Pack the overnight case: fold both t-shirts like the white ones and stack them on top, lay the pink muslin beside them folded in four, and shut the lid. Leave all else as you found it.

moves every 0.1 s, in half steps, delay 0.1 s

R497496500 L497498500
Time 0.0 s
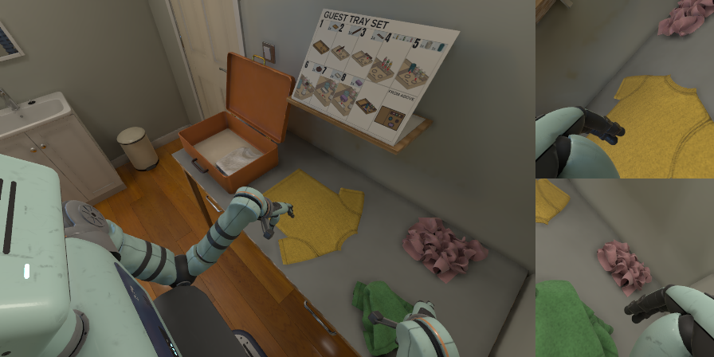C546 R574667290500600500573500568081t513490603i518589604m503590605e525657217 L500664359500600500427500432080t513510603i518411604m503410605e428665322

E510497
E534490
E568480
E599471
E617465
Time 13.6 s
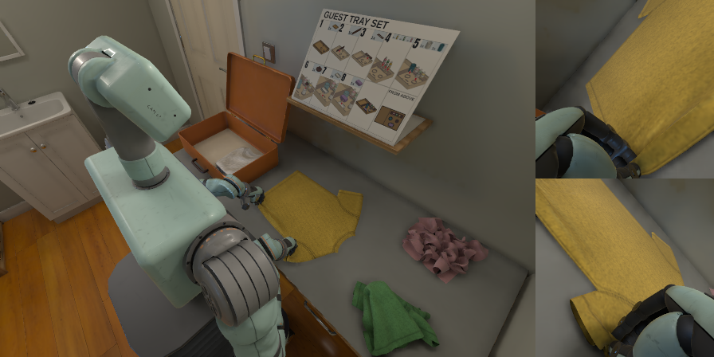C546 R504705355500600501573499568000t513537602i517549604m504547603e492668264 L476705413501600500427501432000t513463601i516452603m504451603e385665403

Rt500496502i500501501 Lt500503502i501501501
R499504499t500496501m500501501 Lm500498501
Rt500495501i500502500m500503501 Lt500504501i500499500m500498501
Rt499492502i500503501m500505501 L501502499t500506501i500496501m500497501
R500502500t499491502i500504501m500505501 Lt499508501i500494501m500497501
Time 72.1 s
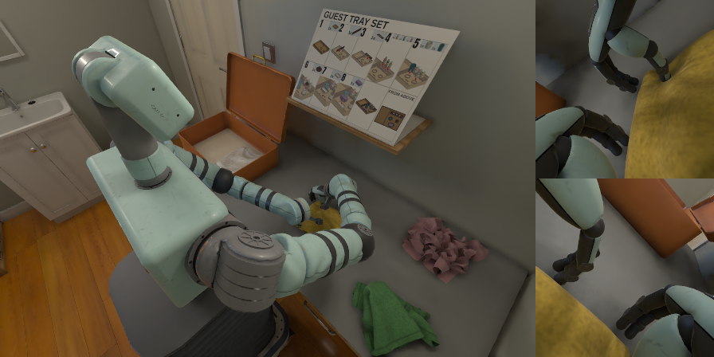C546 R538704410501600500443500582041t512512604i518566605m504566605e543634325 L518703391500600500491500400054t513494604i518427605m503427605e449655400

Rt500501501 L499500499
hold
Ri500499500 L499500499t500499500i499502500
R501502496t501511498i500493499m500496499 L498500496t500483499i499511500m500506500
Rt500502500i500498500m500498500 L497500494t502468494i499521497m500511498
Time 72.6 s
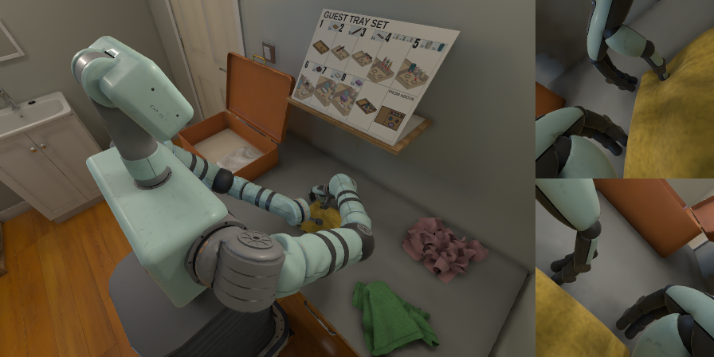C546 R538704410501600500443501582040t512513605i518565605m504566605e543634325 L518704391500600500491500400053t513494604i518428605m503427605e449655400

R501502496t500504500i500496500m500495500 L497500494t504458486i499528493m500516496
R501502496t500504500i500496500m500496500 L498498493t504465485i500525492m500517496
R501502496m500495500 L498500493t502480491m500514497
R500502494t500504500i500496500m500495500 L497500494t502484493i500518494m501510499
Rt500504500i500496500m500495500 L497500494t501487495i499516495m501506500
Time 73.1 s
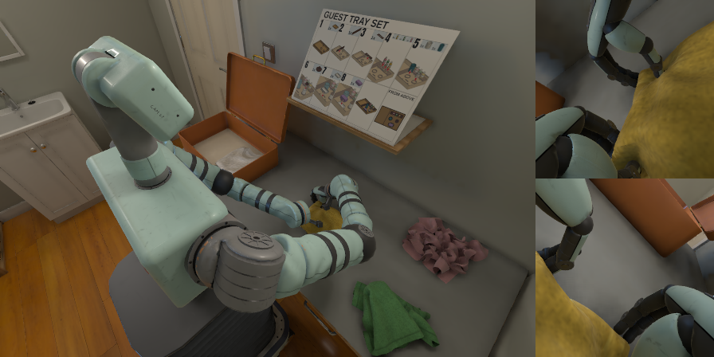C546 R539704408501600500443501582027t512519604i518558605m504558605e544634324 L518704389500600500491500400003t516463599i519447603m503447602e449655398

R501502496t500504500i500496500m500495500 L497500494t501480490i498521492m500509498
R501504496t500504500i500496500m500495500 L498500493t501481490m500509497
R501504496t500509500i500496500m500495500 L498500493t502477486i498524489m500511496
R501502496t500505500i500495500m500495500 L497500492t503476486i500526489m501511496
R501504496t500505500i500495500m500495500 L497502492t503475485i500526488
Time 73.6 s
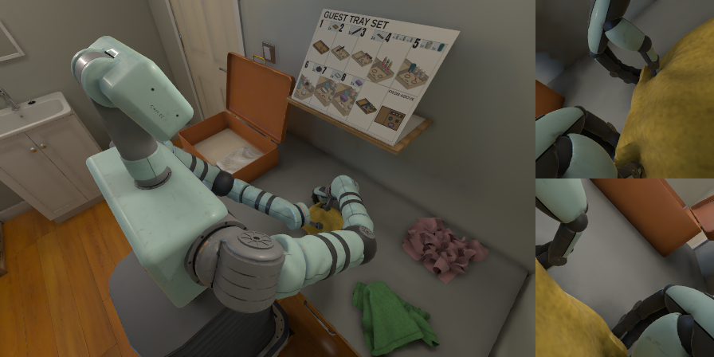C546 R540704408501600500443501582016t513524605i518552605m504551605e544634323 L518704387500600501491501400002t516463601i518448605m503450604e449656397

R501504496t500499500i500495500m500495500 L497502492t502474484m501511495
Ri500494500m500494500 Lt502473484i499527487m500512495
Ri500494500m500494500
Ri500493500m500494500
Ri500493499m500493499 Lt503472483i499528486m501512494
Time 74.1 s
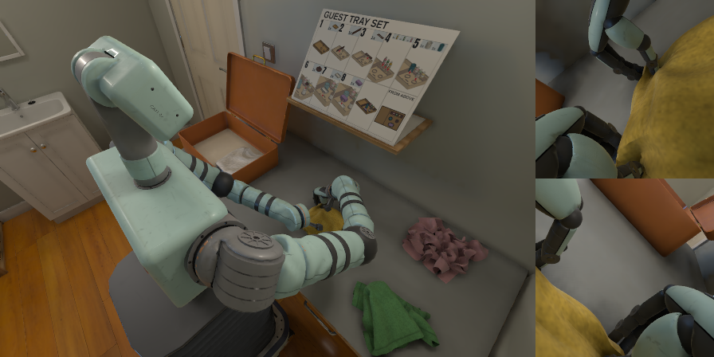C546 R540704408501600500443501582011t513523605i518547606m504546606e544634323 L518704387500600501491501400001t516463601i517448605m503451605e449656396

Ri500492498m500493499
Rt501512497i499491497m500495497 Lm500513494
R501504496t503527490i497482492m501490494 Lt502472482
Rt505540480i496475485m501486491 Li498529486
Rt506540478i496474484m502486491
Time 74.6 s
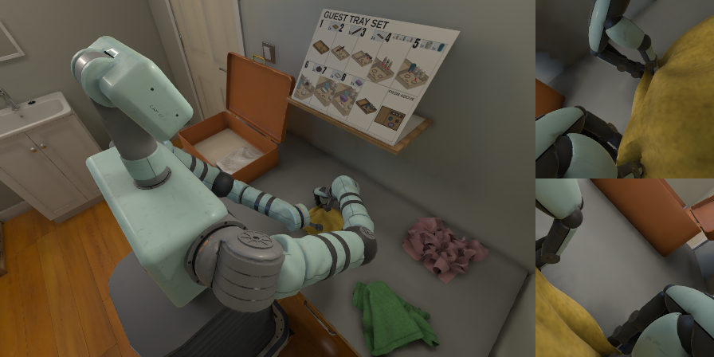C546 R540704407501600500443500582003t513525604i518540605m503541606e544634323 L518704387500600501491501400001t516463601i518448606m501452605e449656396

Rt506540478m502485491
Rt506540477i496474483m502484490 Lt503471482i498530485
R500504497t506540477 Lm503513494
Rt506541477m502483490
Lt502470481m502513493
hold
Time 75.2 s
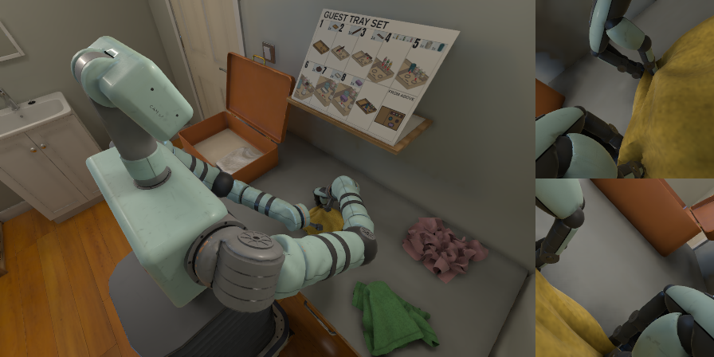C546 R540704407501600500443500582002t513526604i518540605m503541606e544634323 L518704387500600501491501400001t516464602i518448606m504452605e449656396

Ri495473482
Lm502513493
Li498530484
Rt506541477
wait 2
R501492496501500501500 L498488496499502501500e506492505
R503480497503500503500 L500474494500502503500e510488509
R503464497503500503500 L500458494502500504500e512488505
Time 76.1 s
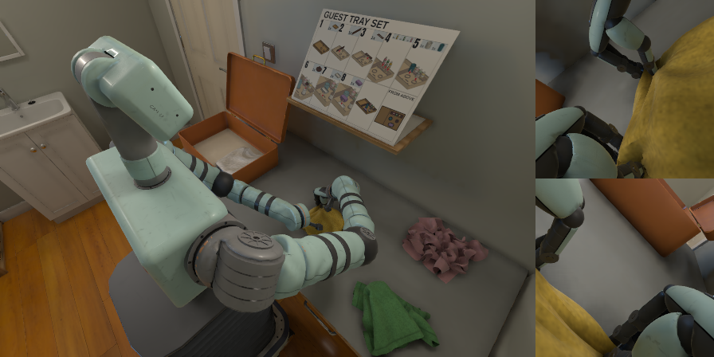C546 R540703407500600500443500582002t513527604i518540605m503541607e545634322 L518703386500600500490500400001t516464602i518449606m501452605e449656397

R501450496504502504500 L497446497502502504500t503469480e510492504
R501442496504510504500t506541476 L493442502504510504500e506490517
R500442497504516504500 L489444509506516503500e498496520
R497446497504518504500 L485446516506520503500e485508511
R496448499506520505500 L481448518504520504500e476518500
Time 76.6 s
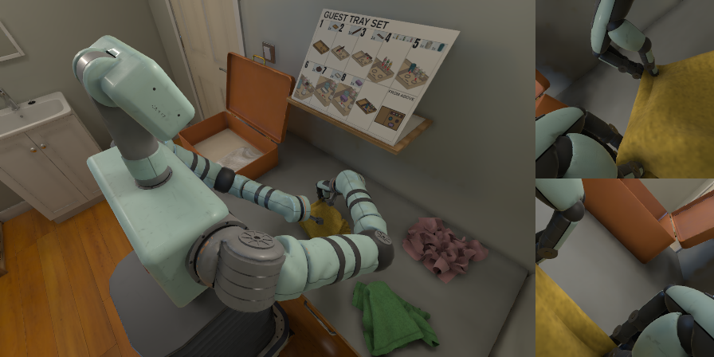C546 R541691406497600504449495586002t513527604i518540605m503541607e551629316 L517690387497600503483503401001t516464602i518449606m501453605e450654400

R496452499506522505500 L481452518506520503500e474520495
R496456496506522503500 L482458516506522503500e476516497
R496458496504520501500 L484460518506522503500e480510504
R494460497504520501500 L484462518506520503500e484504512
R493462499504522501500 L484462518507520501500e487502518
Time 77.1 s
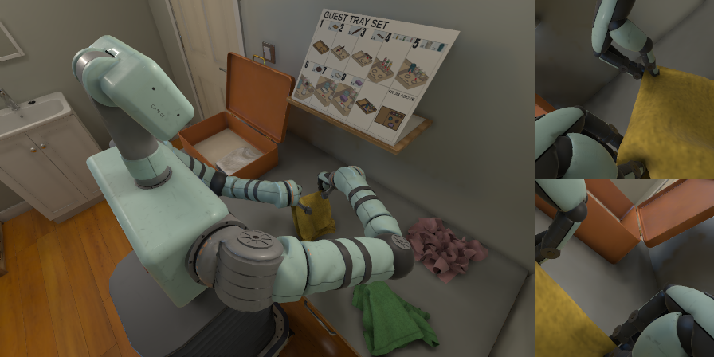C546 R540678406495599510467489594002t512527604i518540605m503541607e556622310 L513678392495600509463506407000t517464602i518449606m501453605e443658400

R493462499506522503500 L484462518507522501500e487502520
R493464496506522503500 L484466518506522503500e487500523
R491466495504522501500 L484466518504520501500
R488470495504522501500 L484468518504520501500
R488472495504522501500 L484472518504522501500i498531484
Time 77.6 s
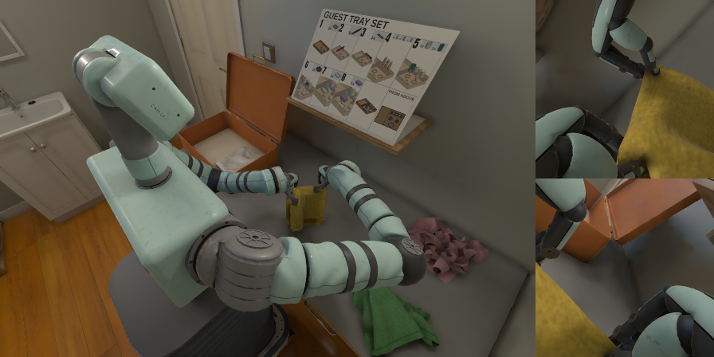C546 R539669405497599515488484598001t512527604i518540605m503541607e558618305 L509669397496599515445510417000t517463602i518448606m502453605e439659405

R487474496504522501500 L484474521504522501500
R487476496504520501500 L484476521504520501500
R490482496504516501500 L486482515504516501500m503512493
R493488496504512501500 L492488509504512501500
R496492499 L494492503m501513493
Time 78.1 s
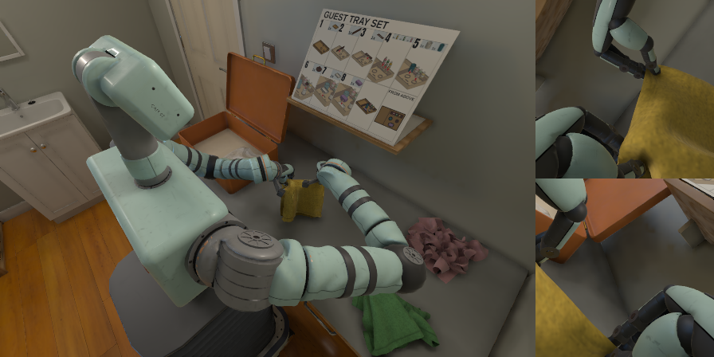C546 R536663405499598520507480598001t511527604i518540605m503542607e558621302 L506663402499598519430513429000t518463602i518449606m503453605e436654418

Le500492511
Lt499469480
R499498499
hold
hold
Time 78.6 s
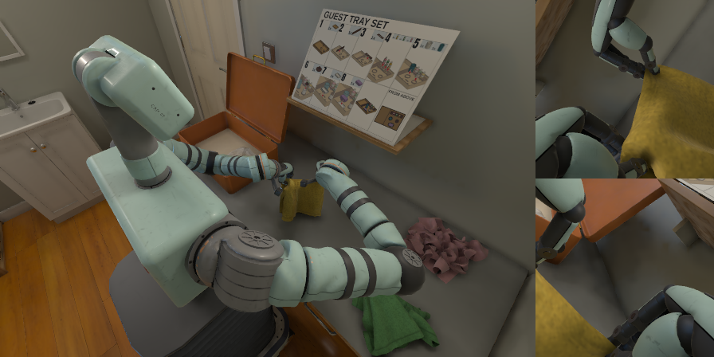C546 R536662404499598521509479597001t511527604i518540605m503542607e557622302 L506662403499598520428513431000t520464602i518450606m507454605e436652421

R497498497
hold
hold
hold
hold
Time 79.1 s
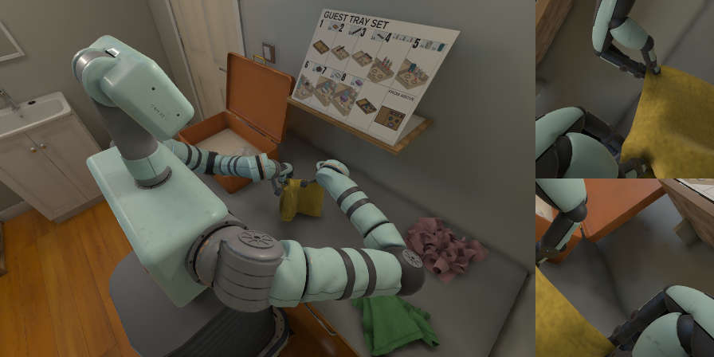C546 R536662404499598521509479597001t511527604i518540605m503542607e557622302 L506662403499598520428513431000t520464602i518450606m507454605e436652421

hold
hold
hold
R499498499
hold
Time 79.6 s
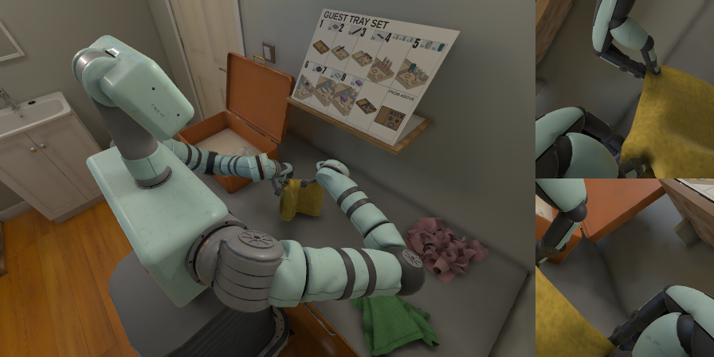C546 R536663404499598521509479597001t511527604i518540605m503542607e557622302 L506662403499598520429513431000t520464602i518450606m507454605e436652421

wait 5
L497496500
R496492496500506500500 L497492503501506499500
R495486493501514499500 L496486507503512500500
R495480490504520498500 L496480510504518498500
R495474487507524498500 L496474513506524497500
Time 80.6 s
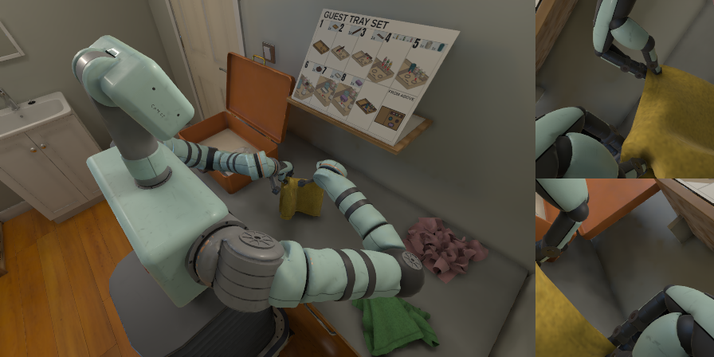C546 R536660403501597522518478596001t511527604i518540605m503542607e557624301 L506660405501597522423515438000t520464602i518450606m507454605e435648427

R494470486507524498500 L498470514507526498500
R494468486506526497500 L499468516507526498500
R495466487506526497500 L499466516506526497500m497512493
R494464489507526498500 L501464514506524497500
R494464489507526498500m502482488 L502462513507524498500
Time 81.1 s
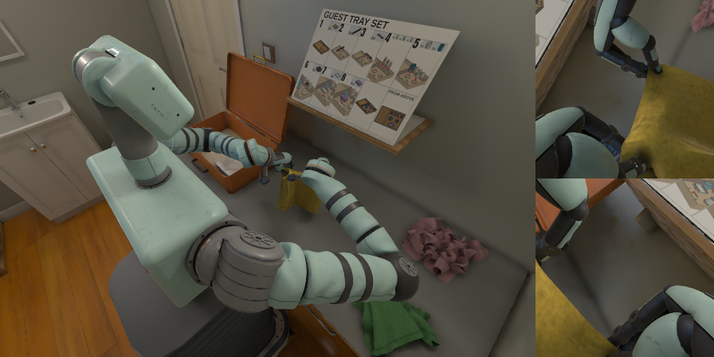C546 R535653400508596527538472588001t510527604i518539605m503542607e556626301 L506653409509596527412520458000t521463602i518450606m507454605e432637438

R495462490506526497500 L502462513506526500500
R494460492506526497500 L503460514506526500500
R493460490507526498500e494502527 L505460513506526497500e481456529
R493458490507526495500i495474483 L505458513507524495500
R494454492507524493500 L506454514508524494500
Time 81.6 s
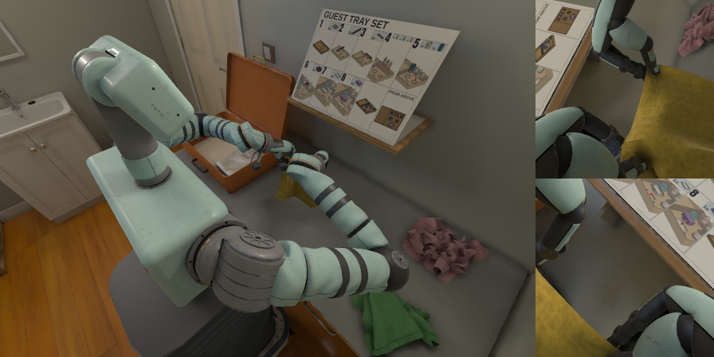C546 R534643398517594530558466574001t510527604i518539605m503542607e554629306 L508643413517594530404523482000t521463602i518449606m507454605e428626446

R493452493508524494500 L508452512510524493500
R493450493508524494500 L508448512510524493500
R494446492508524491500 L509446514507524493500
R495446493508524491500e470518548 L510448512507524493500
R496456496505520494500t509541477e471516541 L507456510507518495500
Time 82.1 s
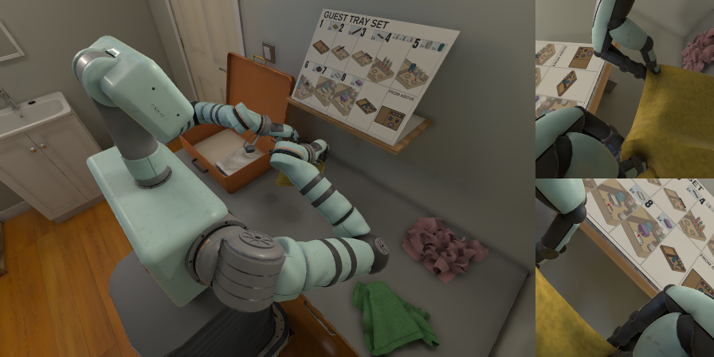C546 R533628396531590532571456555001t509527604i518539605m503542607e547634319 L511628417531590532405530508000t522462602i518449606m507454605e421614452

R496468496504514496500 L505468507506512497500
R498482496 L503482503
hold
hold
hold
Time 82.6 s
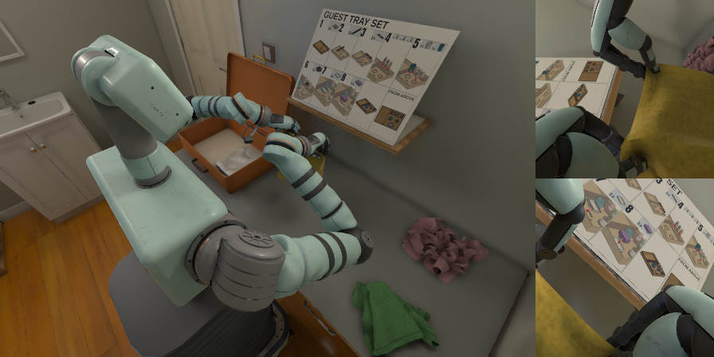C546 R533624396534589531574454549001t509527604i518539605m503542607e543636324 L512624418534588532406531514000t522462602i518449606m507454605e420612453

Rt509541476
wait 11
R498492496 L500492497
R498480496e501478499 L498478496e496480499
R497462497e503454494 L497462497e491460498
R496448496501500499500e504440493 L497450497e491448495
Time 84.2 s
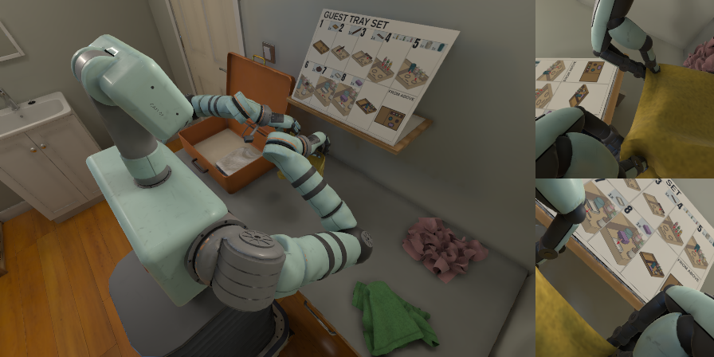C546 R533622396534589531574454550001t509527604i518539605m503542607e542635324 L512622418534588532406531514000t522462602i518449606m507454605e420610453

R497448494e503442494 L498448496e493448496
R498452496e503446494 L498452496e496452496
R501462499e505446491 L501462499e493460496
R501478499e509452487 L501478499e491474495
Re505476491 L500494500
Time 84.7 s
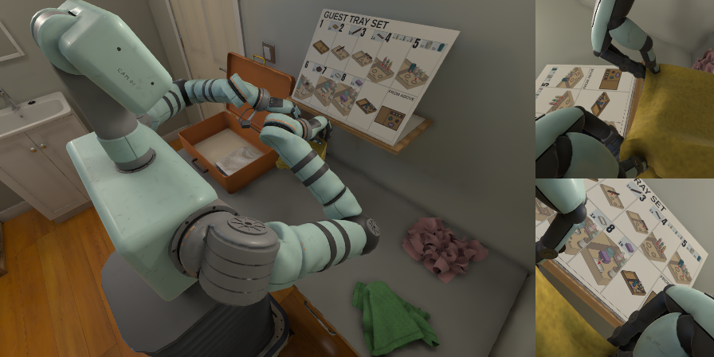C546 R533610396535588532574454549001t509527604i518539605m503542607e543620322 L512609418534588532406531514000t522462602i518449606m507454605e419596452

hold
hold
R499496499500500500500
hold
hold
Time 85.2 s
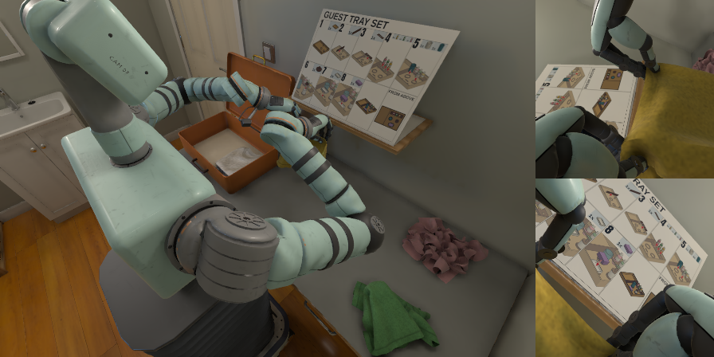C546 R533609396534588531574454549001t509527604i518539605m503542607e543617321 L512609418534588532406531514000t522462602i518449606m507454605e419595451

hold
L498496496
hold
hold
hold
hold
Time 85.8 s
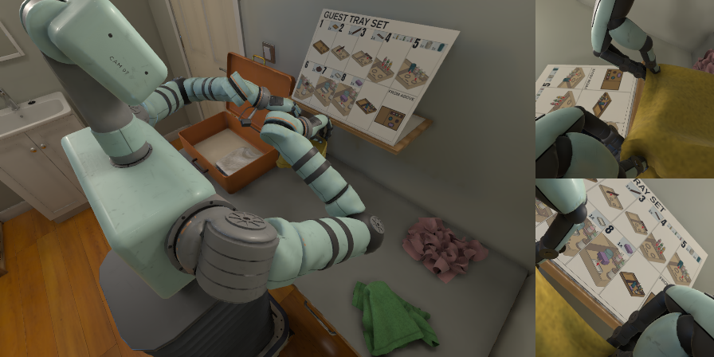C546 R533609396534588531574454549001t509527604i518539605m503542607e543618321 L512609418534588532406531514000t522462602i518449606m507454605e419595451

hold
hold
hold
hold
B500503500
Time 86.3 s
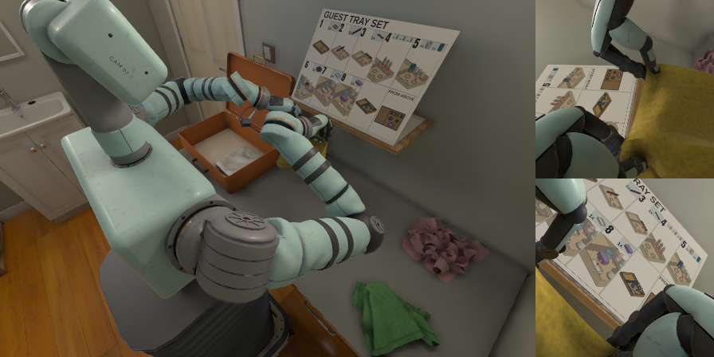C546 R533609396535588531574454549001t509527604i518539605m503542607e543618321 L512609418534588532406531514000t522462602i518449606m507454605e419595451

B500510500
B500521500
B500532500
B500541501
B500550501
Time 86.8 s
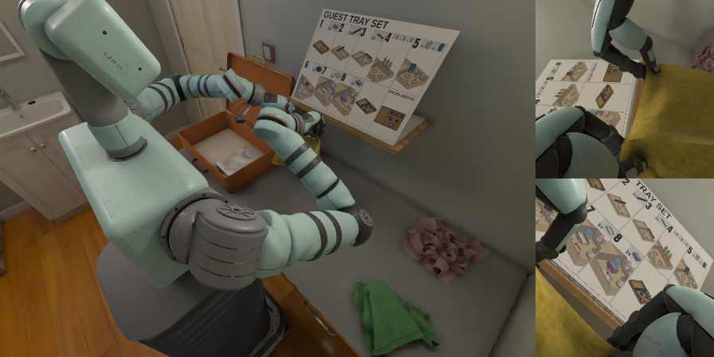C546 R527609403534588532574454549001t509527604i518539605m503542607e537618328 L506609425534588532406531514000t522462602i518449606m507454605e412595458

L493496505499502499500 B500557500
B500561500
B500564501
B500565501
B500565501
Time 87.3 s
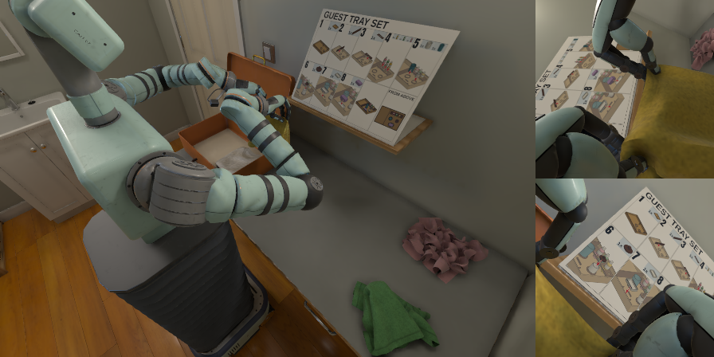C546 R504609428534588532573454550001t509527604i518539605m503542607e516618351 L483609450534588531406531514000t522462602i518449606m507454605e391595481

B500563501
B500558500
B500551500
B500544500
B500535501
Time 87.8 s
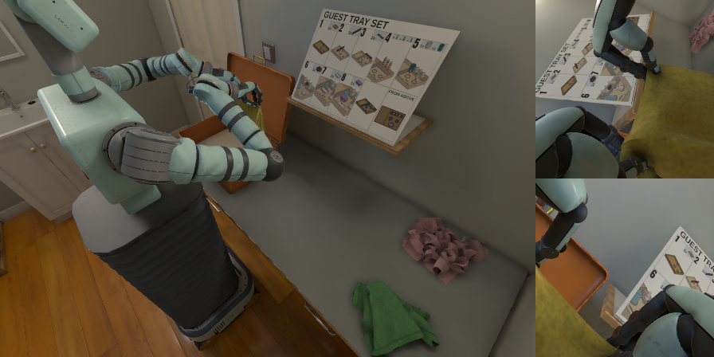C546 R481609453535588531573454550001t509527604i518539605m503542607e494618375 L460609475535588531406532514000t522462602i518449606m507454605e369595505

B500524501
B500513500
hold
hold
hold
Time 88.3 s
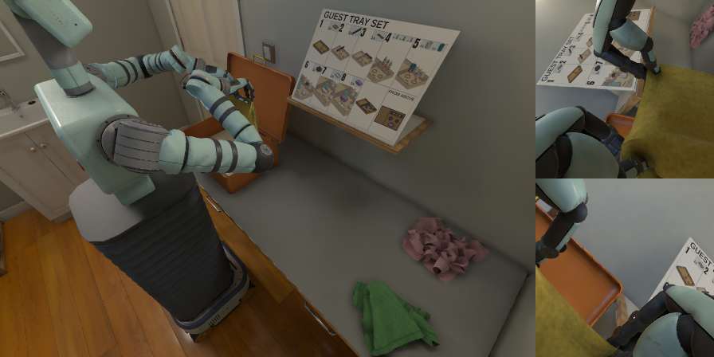C546 R475609459534588531573454550001t509527604i518539605m503542607e486618383 L455609481534588532406532514000t522462602i518449606m507454605e361595513

hold
hold
hold
hold
hold
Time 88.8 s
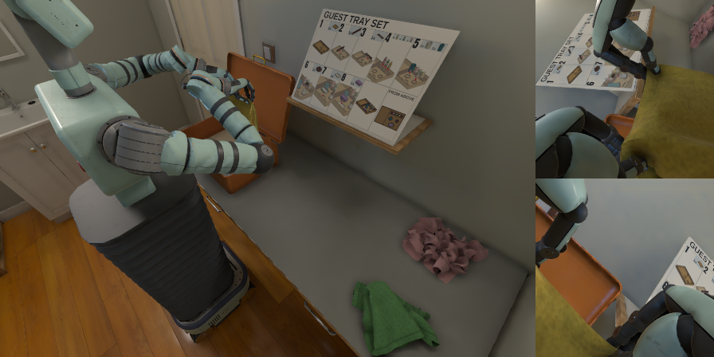C546 R475609459534588532573454550001t509527604i518539605m503542607e486618384 L455609481534588532406531514000t522462602i518449606m507454605e361595513

hold
hold
hold
hold
hold
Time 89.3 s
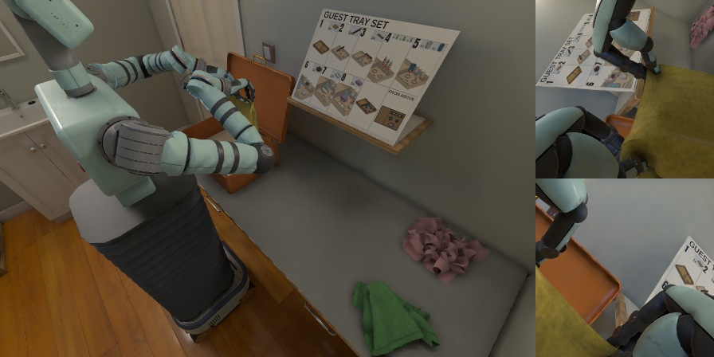C546 R476609459534588532573454550001t509527604i518539605m503542607e486618384 L455609481534588532406531514000t522462602i518449606m507454605e361595513

hold
hold
hold
R496502510 L496502510
R490508526 L491510527
R487518537 L489520541
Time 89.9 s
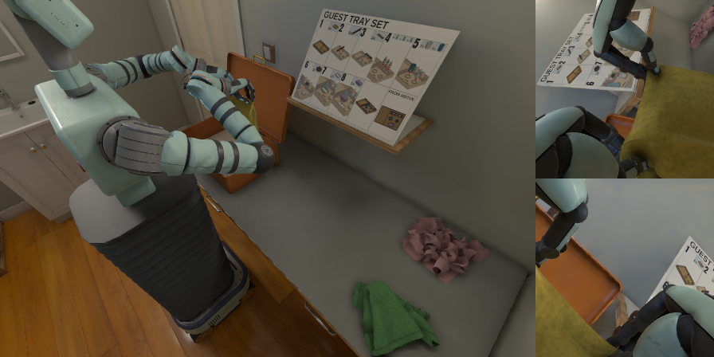C546 R475610460534588532573454550001t509527604i518539605m503542607e486617386 L455610482534588532406531514000t522462602i518449606m507454605e358595514

R489526544 L489528547
R496532540500502500500e502482515 L496534540
R504536531 L504540531499502501500
R511544524500500503500 L509546525
R514552521 L514550521499500501500
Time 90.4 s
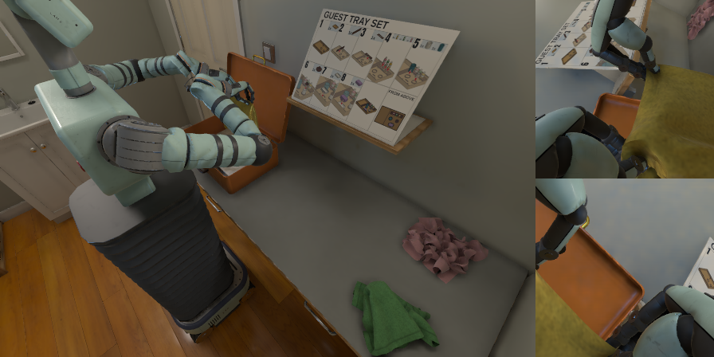C546 R474618471535589531574454549001t509527604i518539605m503542607e485614389 L454618493534589531406531515000t522462602i518449606m507454605e351599513

R516556518497498503500 L513554518
R515556516e507494495 L512556517499500501500
R512556514499500504500e506496497 L512554514497500503500
R512554511499500504500e503500497 L513554509497500503500
R513554507497500503500e500504497 L513554509500500503500
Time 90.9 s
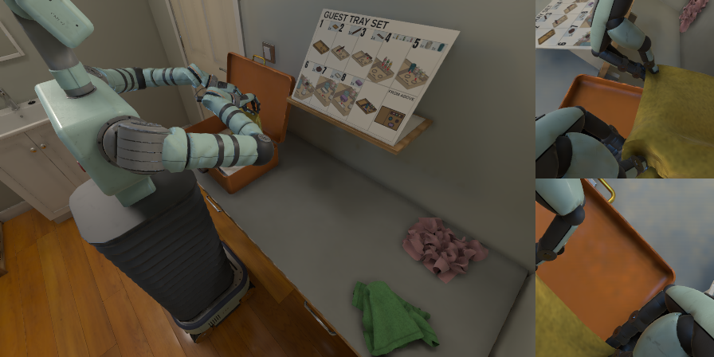C546 R478634477532590529575457550001t509527604i518539604m503542607e486613389 L457634499532590529405529514000t522462602i518449606m507454605e351607511

R512554505e497506497 L510554507499500504500
R507542504500500503500 L507542504
R504526501500500503500 L504526501
R501512499 L500512500
R500502497
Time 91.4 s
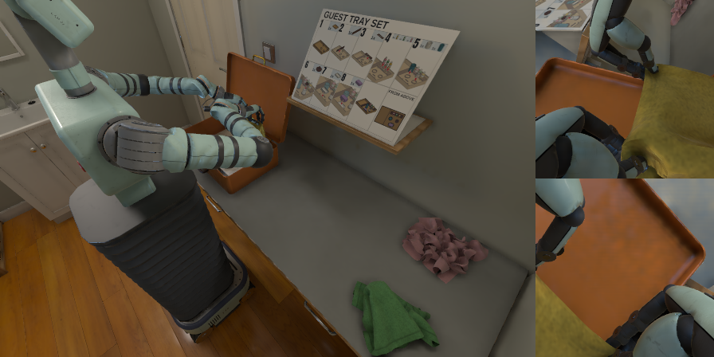C546 R481647479530591528576459551001t509527604i518539604m503542607e485615388 L460647501530591528405527514000t522462602i518449606m507454604e353612508

hold
hold
hold
hold
R501496496 L503496497
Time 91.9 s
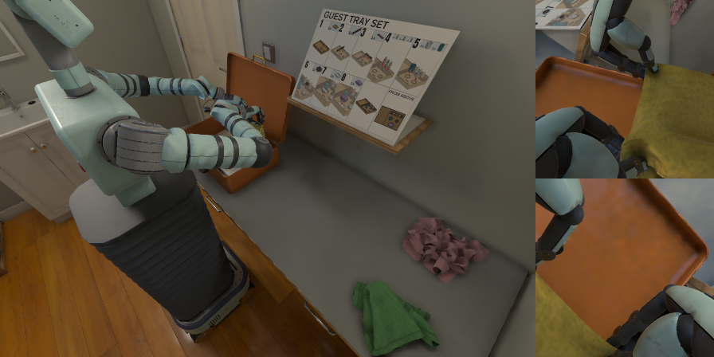C546 R481648479530591528576459551001t509527604i518539604m503542607e485615388 L460648501530591528405527514000t522462602i518449606m507454604e353613508

hold
L500496497
R500496497
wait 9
R498498496 L498498496
R494504492 L494504492
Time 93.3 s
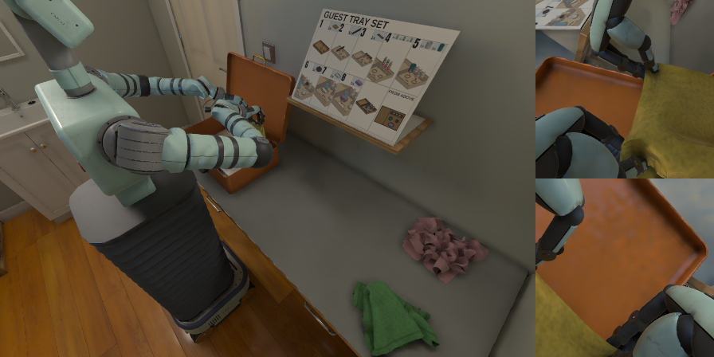C546 R481647479530591528576459551001t509527604i518539604m503542607e485615388 L460648501530591528405527514000t522462602i518449606m507454604e353613508

R490512485501500499500 L488510486501500499500
R484520479503500497500 L484518479503500497500
R479524475504498496500 L478524474503500497500
R476526473e494518486 L473524473503500497500
R475524471501500499500e492518488 L473524473
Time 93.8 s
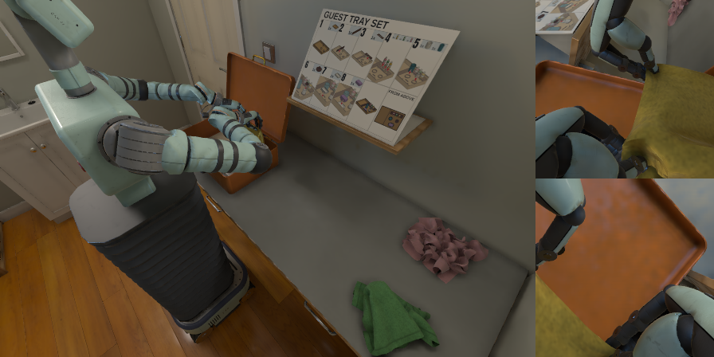C546 R478652475532590529575457551001t509527604i518539605m503542607e484619385 L457652497532590529405529514000t522462602i518449606m507454604e350618506

R472524471501500499500e490522488 L473522473501500499500
R472522474e490524488 L472522474
R472522474e488522489 L474522476
R475524474 L475524474
R476526475499502501500 L475526474499500501500
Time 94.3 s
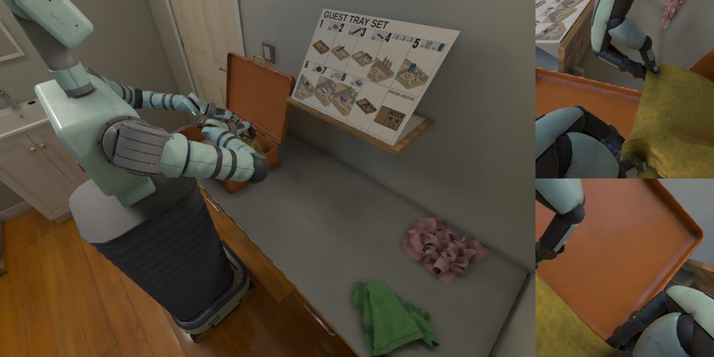C546 R470660468533590530574456550001t509527604i518539605m503542607e481626381 L449660490533590530406530514000t522462602i518449606m507454605e342626500

R476528475496500504500 L476526475497500503500
R478528477496500504500 L477528478496500504500
R479528478496500504500 L477530478496500504500
R479530478496500504500e493512493 L479530478495500506500
R481532479495500506500e494510495 L481530479493500507500
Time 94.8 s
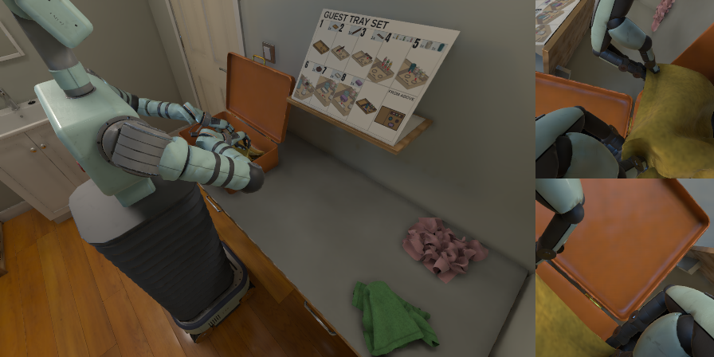C546 R464668462530591528576460551001t509527604i518539604m503542607e478631378 L443668485530591528405528513000t522462602i518449606m507454604e338629497

R482532481493500507500e491512495 L481532482493500507500
R482532481492500509500e490510493 L481532482493500507500
R482534481492500509500e490510493 L481534482493500507500
R482534484492500509500e491508495 L484534482492500509500
R484536485492500509500e493508496 L485534484492500509500
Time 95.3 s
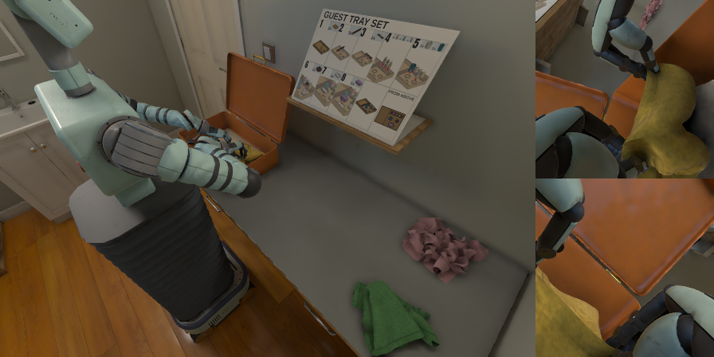C546 R458679457523595521579469554001t509527604i518539604m503542607e475635376 L437679479523595521403521511000t522463602i518450606m507454604e335632494

R487534485492500509500e494508497 L485534486492500509500
R487536485490500510500e494506497 L485536486490500510500
R488534486492500509500e494506497 L487536488492500512500
R491526489493500507500e496502499 L491526489493502507500
R494520492495500506500 L494518492496500504500
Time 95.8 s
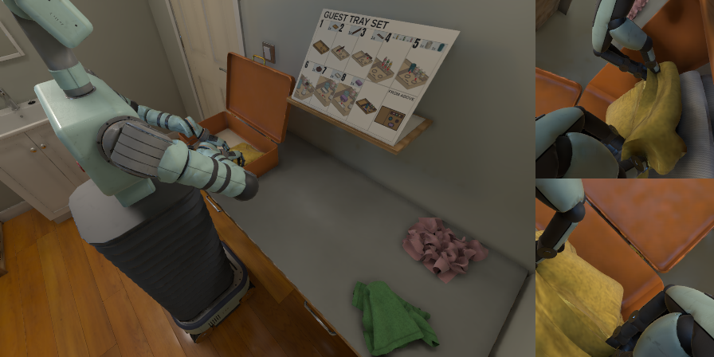C546 R455688454515598514581479556001t509527604i518539604m503542607e473636375 L434688476515598514401514510000t522463602i518450606m507454604e336633493

L496508496
hold
hold
hold
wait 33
R501486501503500497500 L503486503501500499500
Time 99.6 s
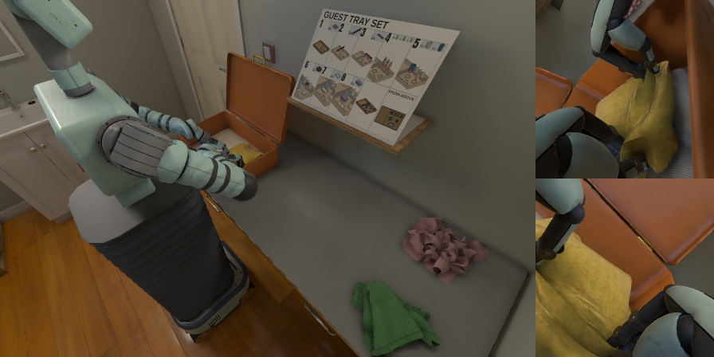C546 R454691453513599511581483556001t509527604i518539604m503542607e473637375 L433691475513598512401512510000t522463602i518450606m507454604e336633493

R506470505505500494500 L506470508504498496500
R509456511508498491500 L509456514507496493500
R512446514510498490500e513488507 L513446515508494488500
R515442516510498490500e516484509 L516442515508494488500
R518442516510498490500e517484508 L518444516508492488500
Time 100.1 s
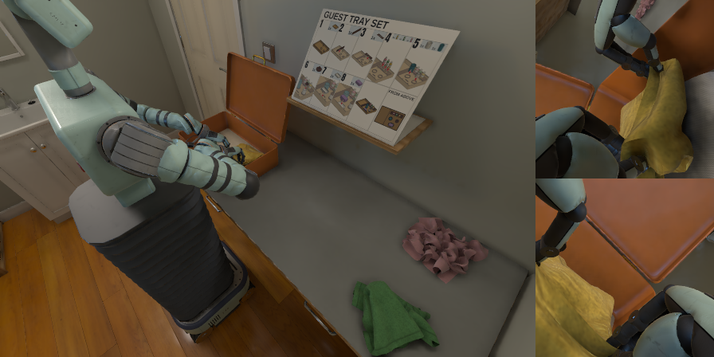C546 R457679457520596518579473556001t509527604i518539604m503542607e475634376 L436679479520596518402519507000t522463602i518450606m507454604e335632494

R520444516508496488500e517480508 L521444519507490487500
R522446518508494488500e519478509 L522444518505490488500
R522446518507494490500e522474509 L522444518505490488500
R523446519507494490500e520474511 L522446520505490488500
R525446520507496490500e520472511 L525446523505488488500
